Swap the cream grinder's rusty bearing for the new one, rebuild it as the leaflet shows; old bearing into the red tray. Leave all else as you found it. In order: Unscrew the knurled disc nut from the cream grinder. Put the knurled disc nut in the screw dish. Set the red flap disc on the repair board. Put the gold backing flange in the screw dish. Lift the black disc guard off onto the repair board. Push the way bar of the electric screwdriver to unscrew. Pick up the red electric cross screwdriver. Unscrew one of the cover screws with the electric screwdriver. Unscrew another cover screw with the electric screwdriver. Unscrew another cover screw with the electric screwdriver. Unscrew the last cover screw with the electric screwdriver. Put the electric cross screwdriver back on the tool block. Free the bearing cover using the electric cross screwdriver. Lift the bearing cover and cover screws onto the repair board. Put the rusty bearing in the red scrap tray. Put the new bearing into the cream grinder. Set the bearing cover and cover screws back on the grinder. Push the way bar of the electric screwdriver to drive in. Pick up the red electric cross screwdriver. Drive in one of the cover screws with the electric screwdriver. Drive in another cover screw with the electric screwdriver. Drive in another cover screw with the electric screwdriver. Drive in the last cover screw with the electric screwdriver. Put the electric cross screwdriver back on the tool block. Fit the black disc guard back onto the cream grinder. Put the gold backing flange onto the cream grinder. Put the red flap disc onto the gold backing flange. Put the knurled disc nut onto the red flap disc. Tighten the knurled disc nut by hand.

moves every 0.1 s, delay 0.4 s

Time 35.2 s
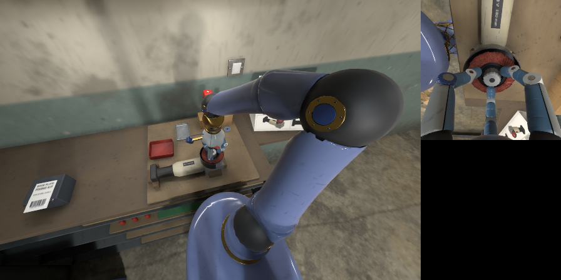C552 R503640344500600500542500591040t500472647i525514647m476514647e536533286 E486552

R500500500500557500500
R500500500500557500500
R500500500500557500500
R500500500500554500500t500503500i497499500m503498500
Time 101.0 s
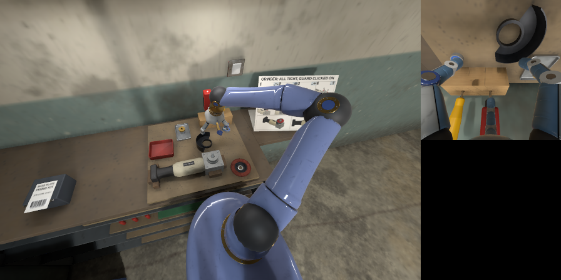C552 R504646389493595531403487519105t500439647i552530647m447530647e572566323 E486552

R498483508493473492500t500501500i499500500m501500500
R497485510495473494500t500499500i504502500
R497487512498474495500t500502500i499499500m501499500e491511513
R497489514499475496500t500504500
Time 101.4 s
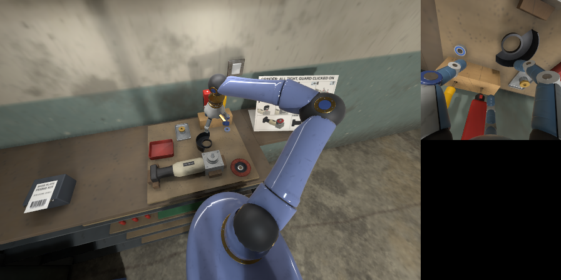C552 R504638390496599516402499482089t500445647i544526647m455526647e569569327 E486552

R496491516499476497500t500506499i491495499m508495499
R495492521499481497500t500518498i477487496m523487496
R493493526498487497500t500503500i498499500m502499500
R492495532497493498500t500501501i502501501m499501501
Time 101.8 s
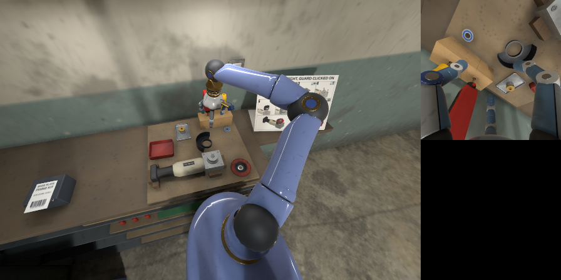C552 R502633396497599510416503445088t500447647i545526647m455526647e564573333 E486552

R491498535496497499500t500498501
R492504529497500499500
R494509521498501499500t500503500i499499500m501499500
R498512513499501499500i496498499m504498499
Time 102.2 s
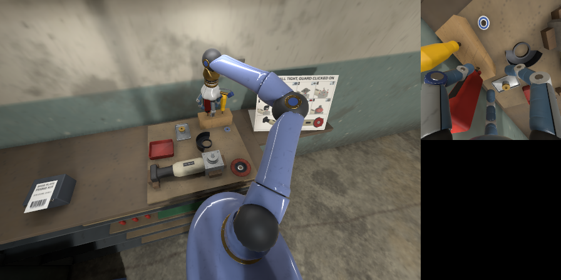C552 R500630408499600505427502431072t500454647i537522646m463522647e554578341 E486552

R499514507499500499500t500508499i488493498m512493498
R500510503t500505500i497498500m504498500
Rt500505500i497498501m504498501
Rt500504500i497499501m503498501
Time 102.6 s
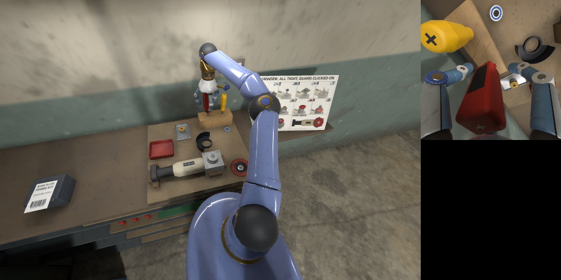C552 R498634415500600500427500432067t500457647i536521646m465520646e541584347 E486552

Rt500505500
Rt500505500i496498500m505497500
Rt500505500i496497500m505497500
Rt500505500i496497500m501500500
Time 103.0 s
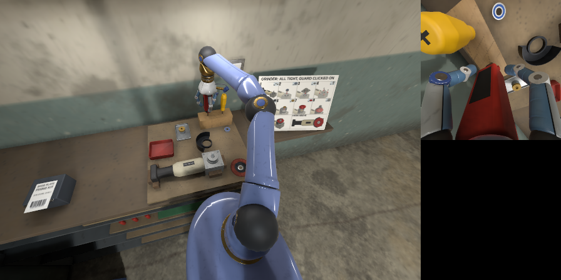C552 R498636416500600500427500431055t500463646i531518647m470517647e540585348 E486552

Rt500499500i496497500
Ri496498500
Rt500503499i497499499m504497498
Rt500518494i482490491m521487491
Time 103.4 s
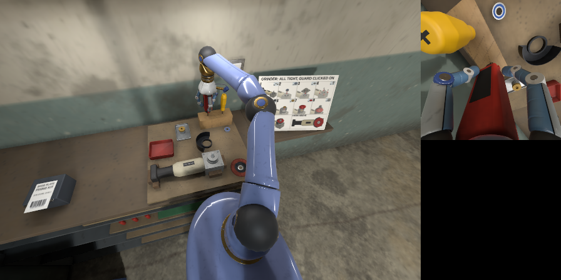C552 R498636416500600500427500431046t500469647i525515647m473517647e540585347 E486552

Rt500529487i468482479m534480479
Rt500534482i462478471m540476471
Rt500533483i463479472
Rm538475472
Ri463480473
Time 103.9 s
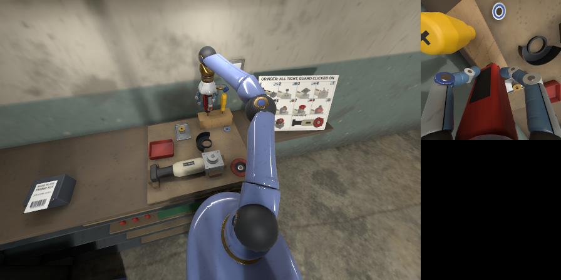C552 R498636416500600500427500431041t500470646i522513646m475516646e540585347 E486552

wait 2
R500490500
R500480500
R500472499
R500466499
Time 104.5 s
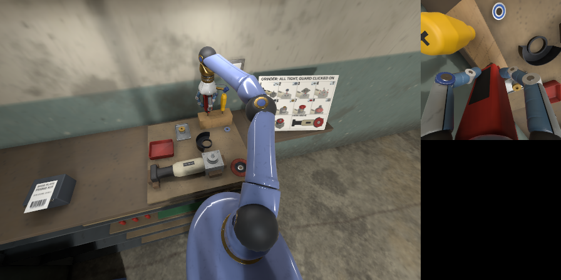C552 R498636416500600500427500431039t500471646i522512645m476517646e540585347 E486552

R501463497
R501462493501503500500
R504471478500514500500
R508483463499527500500m537474472
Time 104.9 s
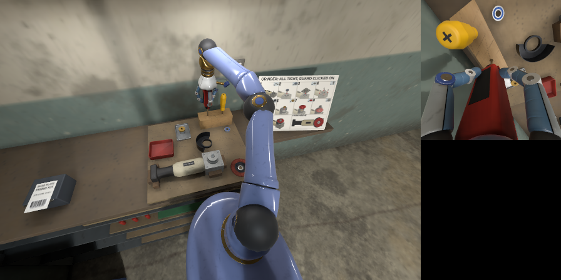C552 R498626416500600500427500431039t500471646i521512645m476516646e536581346 E486552

R511493452499535500500
R510499447499539501500
R510501446499540501500
R511501446498540501500
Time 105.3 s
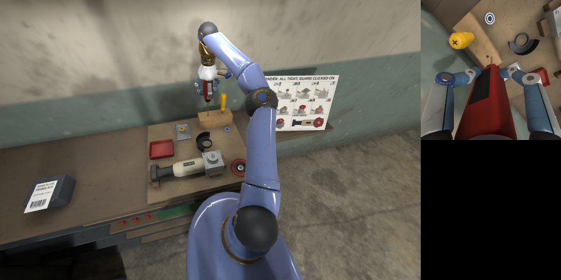C552 R500614405500600501411501454039t500471646i521512645m476516646e542573341 E486552

R510501446497540501500
R510502447498540501500
R510502448498539501500e515474454
R510501450498537501500e510477455
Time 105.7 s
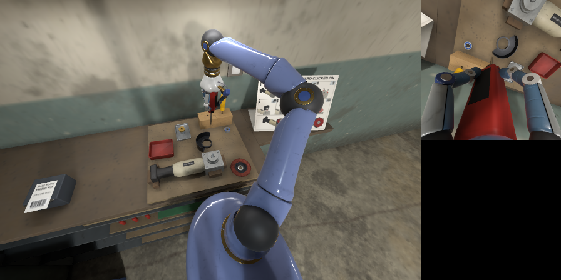C552 R503614385500600502400500504039t500471646i521512645m475516646e560561325 E486552

R508501460498530500500
R505501471498522500500i464481474m538474472
R503500484498513501500
hold
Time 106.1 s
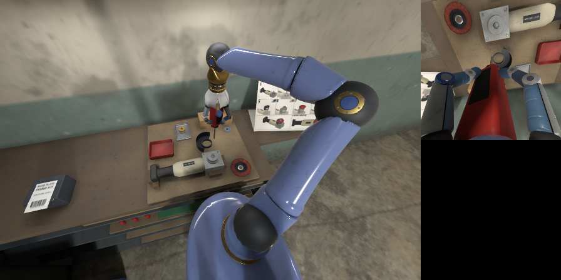C552 R507615363500600502418499557039t500471646i521512645m475516646e566549305 E486552

hold
hold
hold
hold
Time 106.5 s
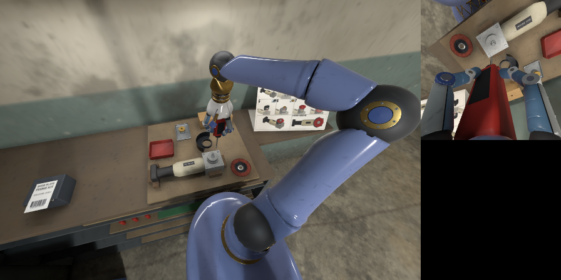C552 R509615355500600501432499574039t500471646i521513645m475516646e566545297 E486552

hold
R504508501
R508516501
R506515501
R502510500
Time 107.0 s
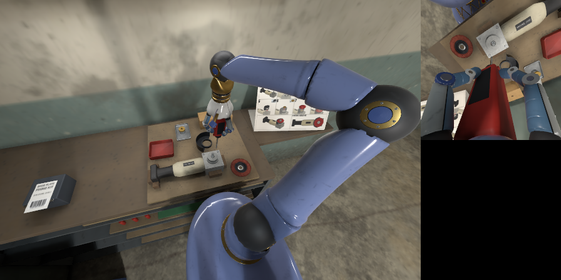C552 R509615355499600500432499574039t500471646i521513645m475516646e566545297 E486552

R500507500
R500507500
R500507500e502503504
R500508500
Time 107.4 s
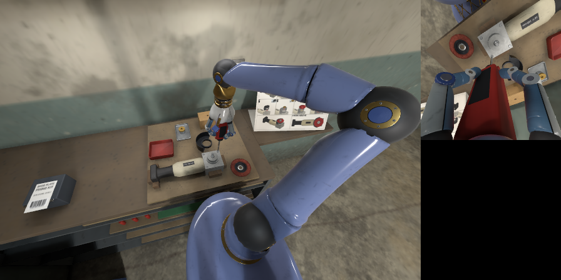C552 R511622355499600500432499574039t500471646i521513645m475516646e568546298 E486552

Ri466479474m540477472
hold
hold
hold
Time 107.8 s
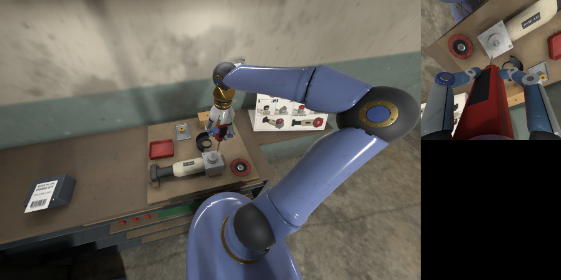C552 R511622355500600501432499574039t500471645i520513644m474515646e568547299 E486552

hold
hold
hold
hold
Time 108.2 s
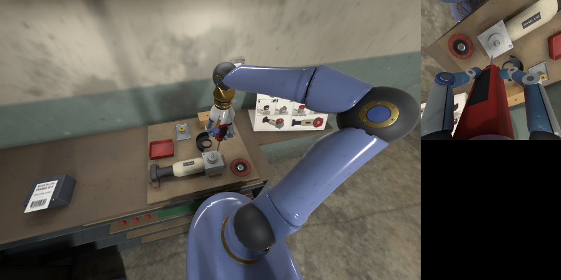C552 R511622355500600501432499574039t500472645i520513644m475516646e568547299 E486552

R500507500
hold
hold
hold
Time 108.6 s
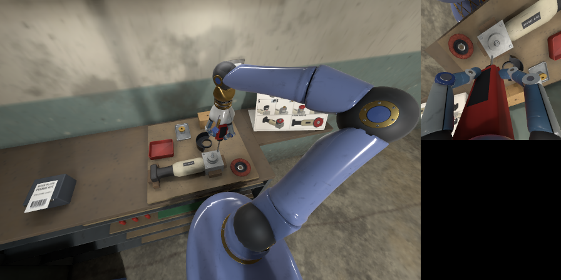C552 R511622355500600501432499574039t500472645i520513644m475516646e568547299 E486552

hold
hold
hold
R499508501
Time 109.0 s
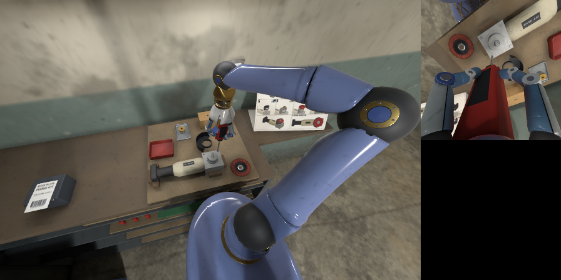C552 R511622355500600501432499574039t500472645i520513644m475516646e568547299 E486552

hold
R500508500
hold
R500508500
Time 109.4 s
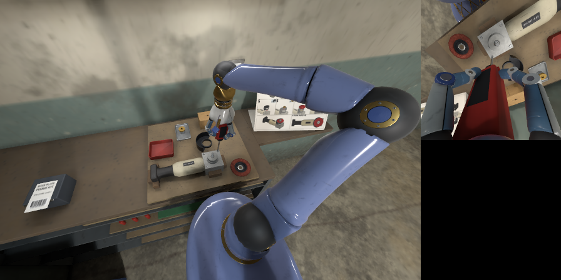C552 R511622356500600501432499574039t500472645i520513644m475516646e568547299 E486552

hold
R499508500
hold
hold
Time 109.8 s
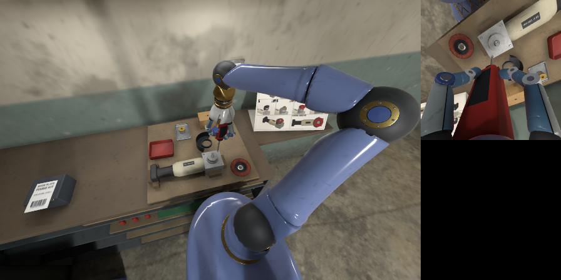C552 R511621356500600501432499574039t500472645i520513644m475516646e568547299 E486552

hold
hold
hold
hold
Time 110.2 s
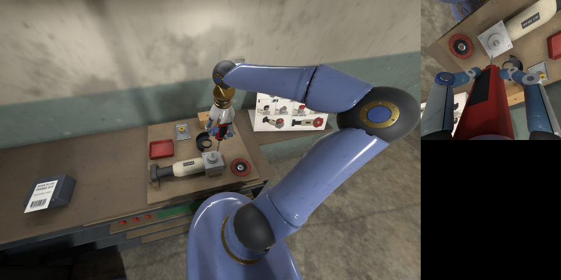C552 R511621355500600501432499574039t500472645i520513644m475516646e568546299 E486552

hold
R500505500
R500502500
R500500500
